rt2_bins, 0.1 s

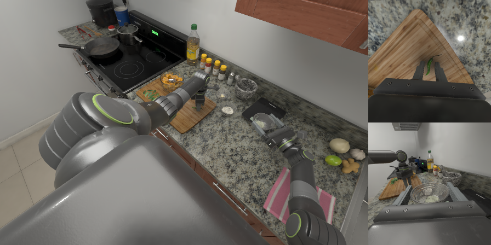R 655 101 1067, 34 94 0, 94 -34 0, 90. L 591 430 942, 0 0 -100, -69 -72 0, 26. Camera 109 55 1631, 41 42 -81, 71 -70 0

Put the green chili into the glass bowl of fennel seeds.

0 128 128 128 128 128 128 69 128 128 128 128 128 128 197
